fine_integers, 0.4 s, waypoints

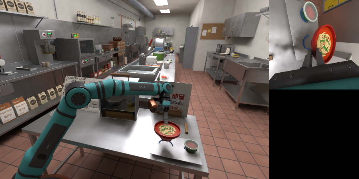R 318 -782 134, -71 1 -71, -71 0 71, 13. Base. Camera -412 -630 634, 93 5 -36, 6 -100 1
31770,-78233,13424,17561,-17708,-7334,1349,0,0,0

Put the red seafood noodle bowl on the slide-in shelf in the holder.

31432,-78216,10690,17447,-17586,-7478,7,0,-2,0
